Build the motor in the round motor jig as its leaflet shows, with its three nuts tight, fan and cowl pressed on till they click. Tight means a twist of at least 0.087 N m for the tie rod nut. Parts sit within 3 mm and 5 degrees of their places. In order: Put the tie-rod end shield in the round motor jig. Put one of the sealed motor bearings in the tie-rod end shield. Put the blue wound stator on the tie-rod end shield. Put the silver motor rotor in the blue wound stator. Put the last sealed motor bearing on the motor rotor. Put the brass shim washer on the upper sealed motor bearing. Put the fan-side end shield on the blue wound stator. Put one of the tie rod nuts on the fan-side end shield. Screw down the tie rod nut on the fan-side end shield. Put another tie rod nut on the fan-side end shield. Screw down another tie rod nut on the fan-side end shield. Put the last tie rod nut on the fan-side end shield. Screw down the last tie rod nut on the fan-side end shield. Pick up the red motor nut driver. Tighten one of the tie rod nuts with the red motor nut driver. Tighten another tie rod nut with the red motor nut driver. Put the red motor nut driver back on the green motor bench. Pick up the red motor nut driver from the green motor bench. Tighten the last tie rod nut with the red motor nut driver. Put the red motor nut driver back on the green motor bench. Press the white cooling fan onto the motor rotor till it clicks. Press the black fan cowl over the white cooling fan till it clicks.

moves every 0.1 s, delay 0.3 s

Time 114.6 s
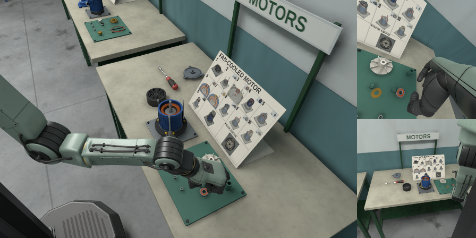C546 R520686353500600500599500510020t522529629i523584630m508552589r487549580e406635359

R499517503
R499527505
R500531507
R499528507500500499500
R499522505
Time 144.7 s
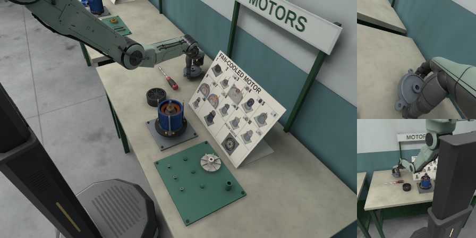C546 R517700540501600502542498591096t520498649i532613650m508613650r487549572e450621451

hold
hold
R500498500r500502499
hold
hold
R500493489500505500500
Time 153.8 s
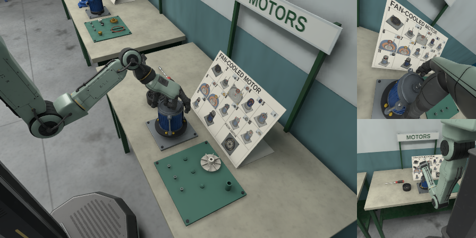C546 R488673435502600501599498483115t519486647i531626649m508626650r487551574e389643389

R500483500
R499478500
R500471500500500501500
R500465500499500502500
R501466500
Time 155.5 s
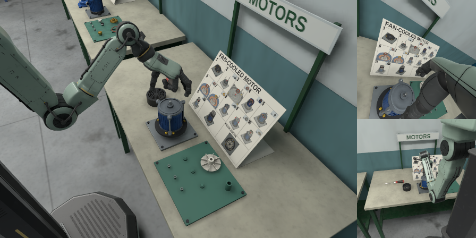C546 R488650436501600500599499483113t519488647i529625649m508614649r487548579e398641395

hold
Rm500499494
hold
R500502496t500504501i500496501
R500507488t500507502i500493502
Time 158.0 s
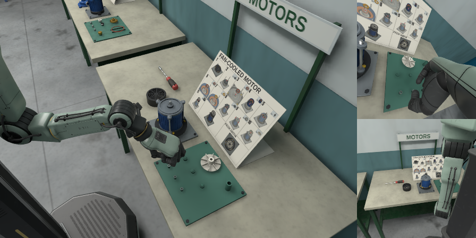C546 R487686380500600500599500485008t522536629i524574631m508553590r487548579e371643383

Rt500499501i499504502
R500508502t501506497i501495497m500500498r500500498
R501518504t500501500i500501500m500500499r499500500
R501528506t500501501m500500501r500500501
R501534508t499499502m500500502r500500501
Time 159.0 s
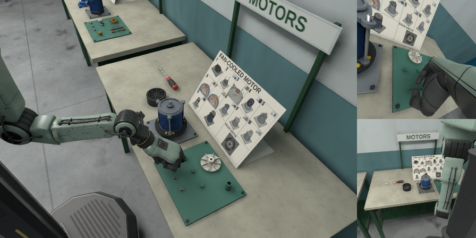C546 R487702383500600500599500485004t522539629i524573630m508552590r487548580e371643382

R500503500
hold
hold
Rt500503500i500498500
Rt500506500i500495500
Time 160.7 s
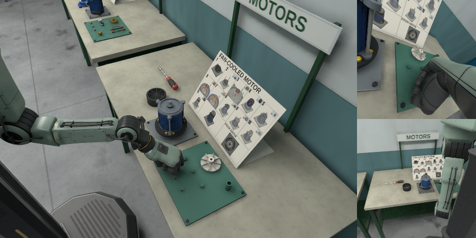C546 R487706384500600500599500485000t522544628i525567630m508551586r487548576e371643382

R500490500
R500487500m500500496r500501497
R500483500
R500477500m500501497r500501497
R500474500
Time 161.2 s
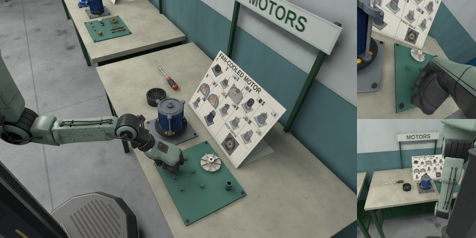C546 R487703384500600500599500485000t522544629i525567631m508552580r487549571e371643382

R500477500
R500484500m500501499r500502499
R500492500
hold
hold
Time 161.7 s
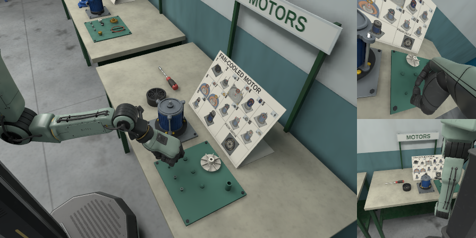C546 R487691384501600500599499485000t522544629i525567631m508553577r487550568e371643382

hold
R500496500e501496500
R500489500e501489500
R501481500e501482500
R500476500e501479500
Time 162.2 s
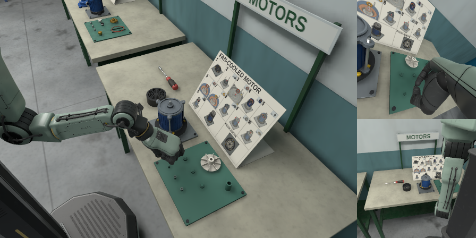C546 R487689384500600500599500485000t522544629i525567631m508554576r487552567e371642382

R500475500e501479500
R500478500e501480500
R500483500e500480500
R500492500e499485500
hold
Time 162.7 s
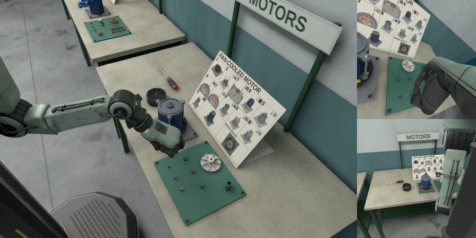C546 R487677384500600500599500485000t522544629i525567631m508554576r487552567e371632382

hold
hold
hold
R500496509500493500500
R500492518500486500500
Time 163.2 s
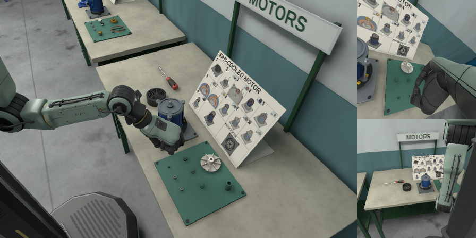C546 R487675384500600500599500485000t522544629i525567631m508554576r487552567e371628382

R501489525500480500500
R501488529500477500500
R501488531500475501500
R501488532501475501500
R502487532501475500500
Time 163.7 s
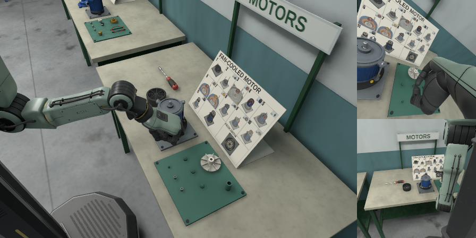C546 R488671394500600499599500512000t522544629i525567631m508554576r487552567e373628382

R501488532501475500500
R501488532501475501500
R501488531501476501500
R501490526501480501500
R501493519501485501500
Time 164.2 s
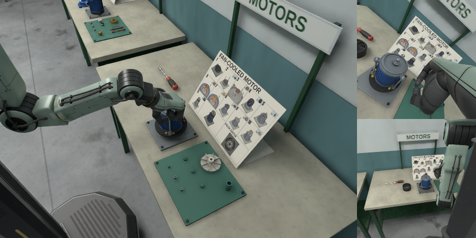C546 R488664411500600499583500556000t522544629i525567631m508554576r487552567e383628383

R500496510501491500500
R500498503501497500500
Rt501507497i501493495
hold
R500502500
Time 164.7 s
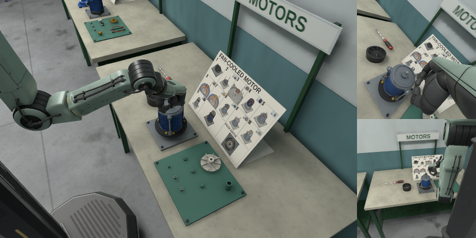C546 R488661420500600500567500574000t522544629i525567631m508554576r487552567e390628384

R500509500
R500517500
R500520500
R500519500
R500513500
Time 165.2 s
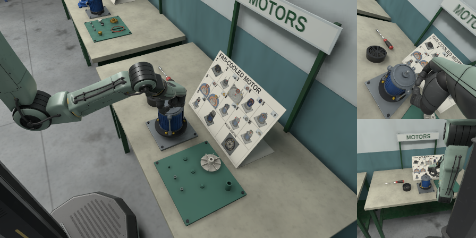C546 R489665420500600500567500574000t522543629i525567630m508554576r487552567e389628384

R500506500
R500504500
R500503500
R500503500
R500503500
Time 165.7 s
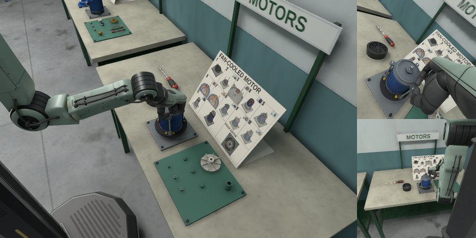C546 R489671420500600500567500574000t522543629i525567630m508554576r487552567e388628383

hold
hold
R499501500500501500500t502510495i502490495
R499501500500504500500t502511495
R499501500500513500500
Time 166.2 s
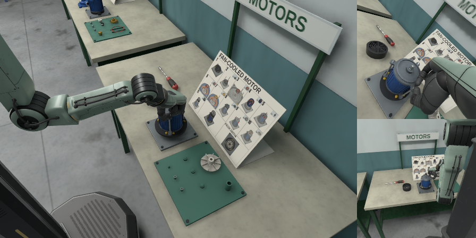C546 R489672420500600500567500574000t522544629i525567630m508554576r487552567e388628383

R499501499500523500500i502490494
R498501499500528500500
R498501500500529500500
R499501500500529500500
R499501500500528500500
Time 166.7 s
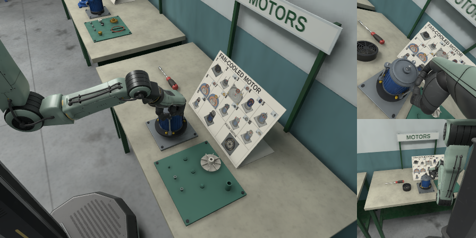C546 R488672420500600500586500551000t522544629i525567630m508554576r487552567e382628383

R499501500499528500500
R499501500499529500500
R499501501500529500500
R499501501500530500500
R499501501500530500500
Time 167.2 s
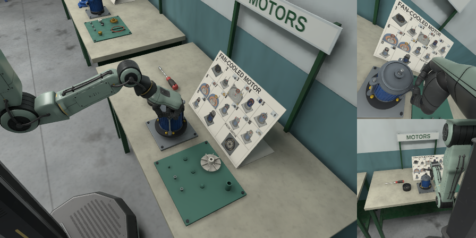C546 R488672419500600500600500499000t522544629i525567630m508554576r487552567e379628382

R499501501499532500500
R499501501499536501500
R499501501500538501500
R499501502500540501500
R500501502500543501500
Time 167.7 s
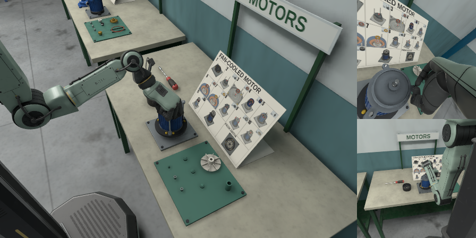C546 R487672419500600500581500442000t522544629i525567630m508554576r487552567e388628388

R500501502499536501500t501506497i501494497
R501501501499518501500t500501500i500499500
R501501501500503501500t500499500i500501500
R501501500500498500500
R500501500500489500500t501498500i500502500
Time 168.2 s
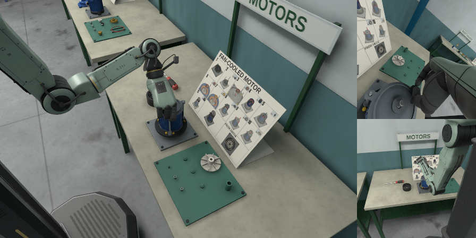C546 R487672420500600500532500405000t521544629i525567631m508554576r487552567e403624399

R501501500500473500500
R501500499500461500500t500498500
R500499498500459500500i500501500m500500501r500500501
R500499498500461499500
R501500499501463499500t500501500i500501500m500499506r500498505
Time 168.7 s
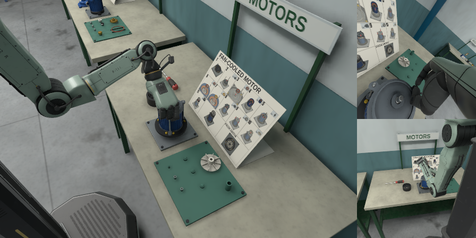C546 R487673420499600500563500423000t522542629i525569631m508554576r487552567e394627393

R501500500501466499500t500501500m500499508r500497508
R502500500501468499500m500499509r500497508
R501500500501470499500m500500507r500499506
R501499500501471499500m500500503r500499504
R501499500501472499500m500500502
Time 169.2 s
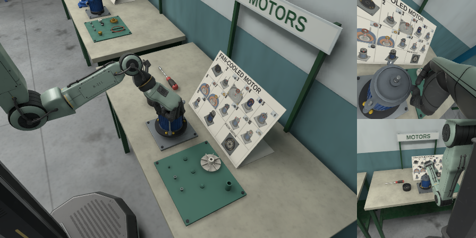C546 R488672420499600500598501480000t522542629i525570631m508552584r487549575e382628383

R501500500500472500500m500500502
R501500500500472500500
R501500500501472500500
R501500500501472500500
R501500500501472500500
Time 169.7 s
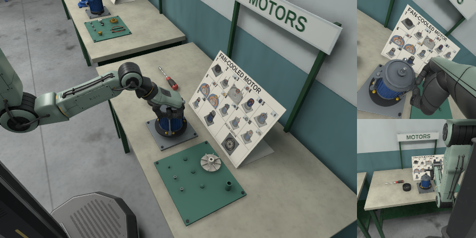C546 R488672420500600499594500534000t522542629i525570631m508552589r487548579e380628382

R501500501500473500500t500502500i500498500
R501500501500483500500t500505500i500495500
R501500500500495501500
R500500500500501501500t500499500i500495500
R500500500500504500500t501503498i501497498m500500499
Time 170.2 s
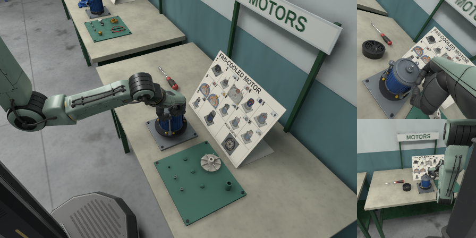C546 R489672420500600500568500573000t522543629i525569631m508552590r487548579e387628383

R500501500500513500500i501496497m500500497r500501498
R499501499500523500500t501505498i501496497r500501497
R498500499500528500500t501506498i501496498m500500496r500500497
R499500500500528500500i501495498m500500497r500500497
R499501500500528500500t500506497i501494497m500500496r500500497
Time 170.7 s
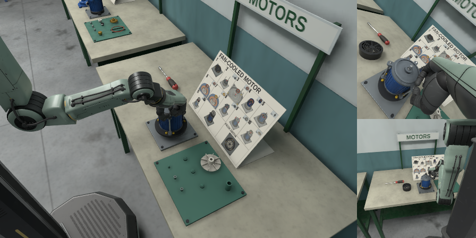C546 R489672420500600500581500559000t522544629i525567631m508552587r487549577e384628383

R499501500500528500500
R499501500499528500500t501508496i501492496m500500497r500501497
R499501500499528500500
R499501500500529500500t501509496m500501497r500501498
R499501500500530500500i502491495r500501498
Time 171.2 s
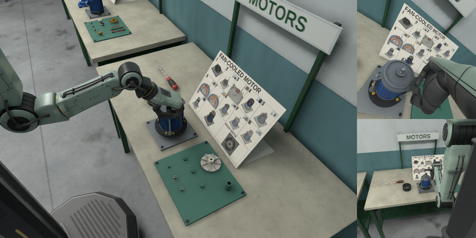C546 R488672419499600500600501510000t522544629i525567631m508552582r487549573e379628382

R499501501499530500500t501510495i502490495m500501498
R499501501499532500500
R499501501499536500500t501511495i502489494m500500498r500500498
R499501501499538501500
R500501501500541501500t501512494i502488493m500500498r500501498
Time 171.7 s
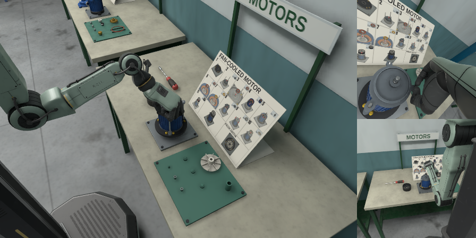C546 R487672419500600500589500454000t522544629i525567631m508554579r487551570e385628386

R500501501500544501500
R500501501499536501500
R500500501499518501500
hold
hold
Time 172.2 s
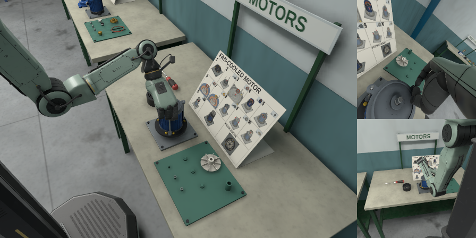C546 R487672420500600500535500406000t522544629i524567631m508554577r486552568e402625398

R501501500t501510495i502491494m500500499
R501501500500499500500t501504498i501496498
R501501500500498500500t500499500i500501500m500500501
R501501500500494500500m500500501
R502501500500479500500t500499500
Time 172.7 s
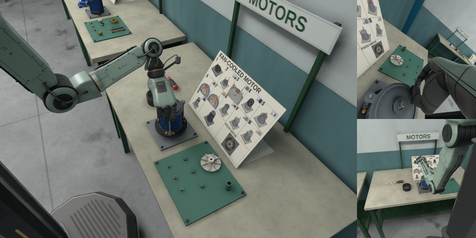C546 R487672420500600500531500405000t522544629i524567631m508554576r486552568e403624399

R501501499500463500500t500498500i500502500
R500500498501458500500t500497500i499503500
R499500498501460500500t500497500
R501500499500463499500r500500501
R502500500500465499500t500501500m500499506r500498505
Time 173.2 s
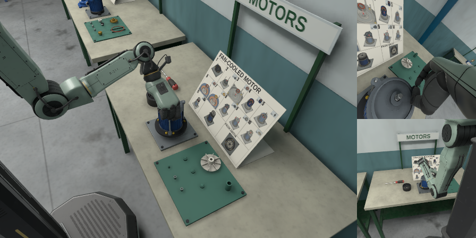C546 R487672420499600500571501429001t522542629i524569631m508554577r487552568e392627391

R502500500501468499500i500500499m500500507r500499506
R501500500501470499500m500500507r500499506
R500499500501470499500m500500503r500499506
R500499499501471499500m500500503r500498505
R501499499501472499500
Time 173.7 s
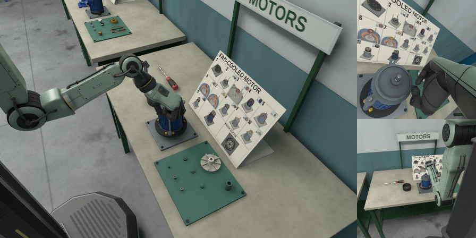C546 R488673420499600499599501486002t522541629i524571631m508553584r487550574e381628383

R502501500501472500500m499500503r500499502
R501500501501472500500r500500501
R501500501501472500500m500500502
R501500500500472500500m500500502
R501499500500471500500
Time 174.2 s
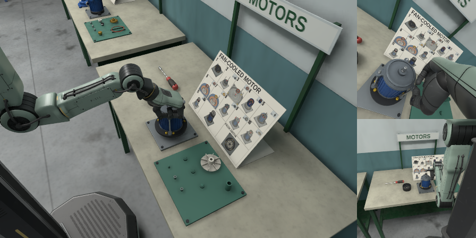C546 R488672420500600500592500540001t522542629i524571631m508553587r487548579e380628383

R501500500500478500500t500504500i500497500
R501500500t500505500i500495500
R500500500500500501500i501495500
Rt501499499i501495500
R500500500500509500500t501502498i501498498
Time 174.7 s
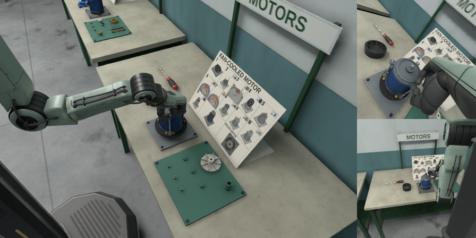C546 R489673420500600500568500573000t522544629i524569631m508553589r487548580e387628383

R500501500500520500500t501503497i501496497m500500498r500500498
R499501500500526500500t500505498m500500497r500500497
R498500500500528500500t500506498m500500496r500500496
R498500500500528500500t501507498i500496498m500500496r500500497
R499501500500528499500i500494497m500500496r500501497
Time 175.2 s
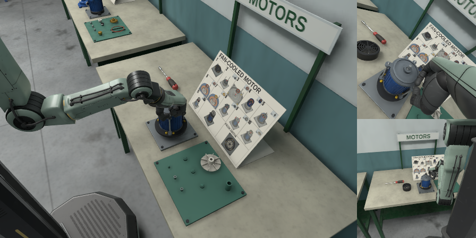C546 R489672420499600500584501554000t522543629i525567630m508553588r487548578e383628383

R499501500500528499500t502507497m500500496r500501497
R499501500500528500500
R499501501499529500500t501508496i501493496m500500498r500501497
R500501501499530500500
R500501501500530500500t501509496i502491496m500500498r500501498
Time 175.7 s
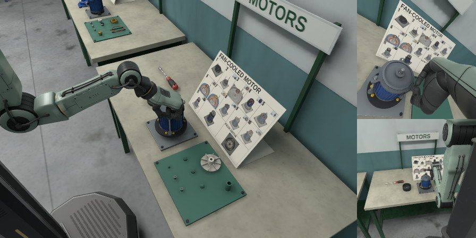C546 R488672419500600501600500503000t522544629i525567631m508553582r487549573e379628382

R500501501500531500500
R500501501499534501500t502510495i502490495m500501497r500501498
R500501502499537501500
R500501502499540501500t502512494i502490494m500501498
R500501502500543501500
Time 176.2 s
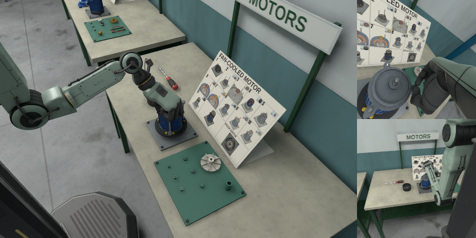C546 R487672419500600501585500447000t522544629i525567631m508553579r486551570e387628387

R501501502500542500500t501509496i501492496m500500499r500500499
R501501502499525500500t500503499i500497499m500499500
R502501501499507501500t500499500i499500500m500500501r500500501
R501501500500499501500i500501500m500500501r500500501
R501501500500495501500t501498500
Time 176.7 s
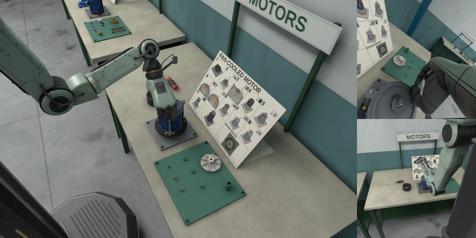C546 R487672420501600500532500405000t522544629i525567631m508554577r486551568e402625398

R501501500500480501500i500502500
R501501499500463500500t500497500i499502500
R500500498500458499500t500499500i499503500m500500502r500499501
R499499498500460499500t500499500
R501499499501462499500m500499503r500499503
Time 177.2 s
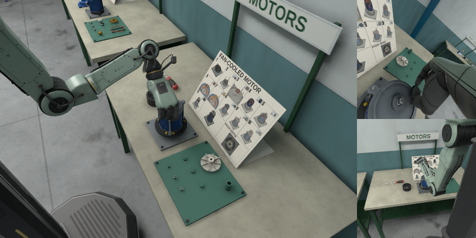C546 R487673420499600500559501419000t522542629i525569631m508554578r486551569e396626394

R502500500501465499500t500501500m500500502r500499506
R501500500501468499500m500500502r500499506
R501500500501470499500m500500503r500499506
R501499500500470499500
R501499500500471499500m500500503
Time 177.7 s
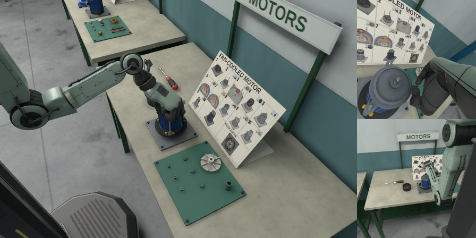C546 R488673420499600500597501476002t522542629i524571631m508553581r487549575e382628384

R501500500501472500500m500500503
R501501500501473500500r500500501
R501500500501473500500m500500503
R501500500501472500500m500500503
R501500500500471500500i500499499
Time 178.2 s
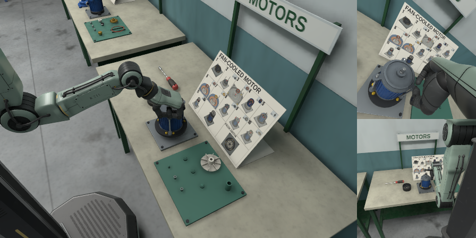C546 R488673420500600500595501530001t522542629i524571631m508553585r487549579e380628382

R501500500500471500500m500500502
R501500500501478500500t500503500i501496500m500500502
Rt500505500i501495500
hold
Rt500499500i500495500
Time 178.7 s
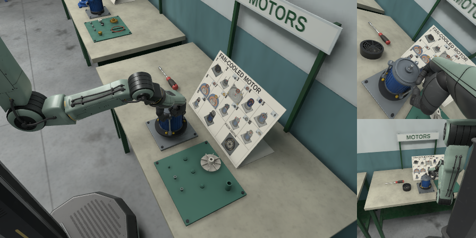C546 R489673420500600500569500572000t522542629i524570631m508553589r487549579e387628383

Rt501503497i501496498m500500499
R500501501m500500497r500500498
Rt501506497i501496497m500500496r500500497
Rm500500496r500500496
R499501500t501507498i501495498m500500496r500500497
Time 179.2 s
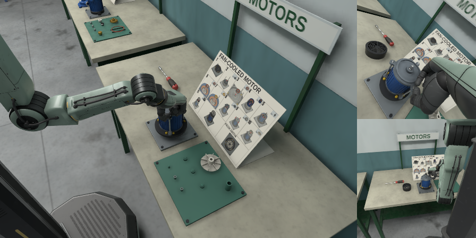C546 R489672420500600500568500573000t522543629i525567631m508553589r487549579e388628383

R499501500499507500500t501507497i501494497m500500496r500501497
R499501500499519500500t501507497i501493496r500501497
R499501500500526500500
R499501500500529500500t501509496i501492496m500500498r500500498
R499501500500529500500
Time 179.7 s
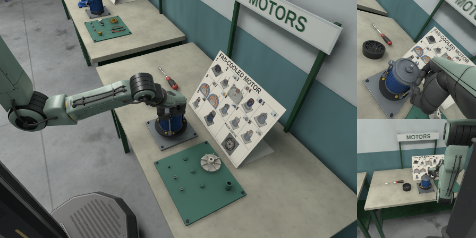C546 R489672420500600500577500564000t522544629i525567631m508553582r487550574e385628383

R499501500500528500500t501510496i501491495m500500497r500501498
R499501500500528500500
R499501500499528499500t502511495i502490494m500501498r500501498
R499501500499529500500
R499501501500530500500t502512494i503488493m500501498r500500498
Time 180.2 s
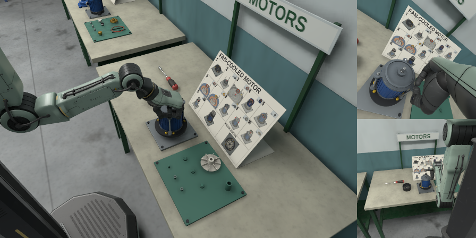C546 R488672419499600501599501515000t522544629i524567631m508553579r487551571e379628382

R499501501500531500500
R499501501499531500500
R500501502499534500500
R500501502499537500500
R500501502500539501500m500500499r500501499
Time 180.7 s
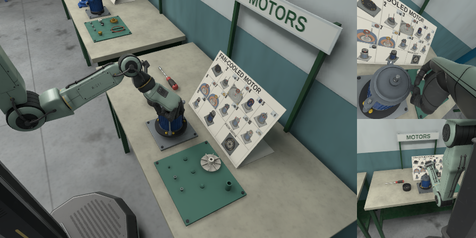C546 R487672419500600500592500460000t523544629i528567631m508554577r487551568e384628385

R500501502500542501500
R500501502499542501500t501510495i499490494
R501501502499527501500t500504498i499496498
Rt500499500i501500500m500500501r500499501
R501501500500500500500i501501500
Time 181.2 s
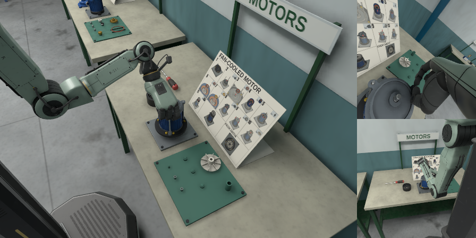C546 R486672420500600500539500408000t522544629i527567631m508554576r487552567e400625397

R501501500500496500500t501498500
R501501500500481500500i500502500
R501501499500465500500t501497500i501503500
R500500498500459500500t500498500i500503500m500499502r500499502
R500499498500460500500
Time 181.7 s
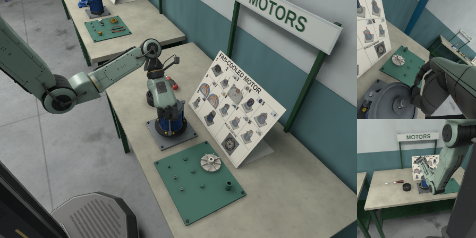C546 R487673420500600500544500410000t522543629i527568631m508554577r487551568e400625397

R501499499501461499500i499501500m500499503r500499503
R501500500501464499500t500501500i498500500m500499506r500499505
R501500500500468499500m500500507r500499507
R501500500501471499500i498500500m500500507r500499506
R501499500501471499500m500500505r500500505
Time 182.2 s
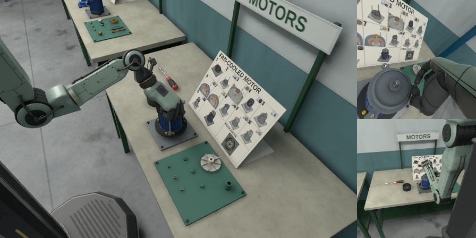C546 R487673420499600500593501463002t522541629i527571631m508553581r487549572e384628385

R501500499501471499500
R502499500501472499500i499500500m500500502
R501500500501473500500r500500501
R501500500501473500500
R501500500501472500500
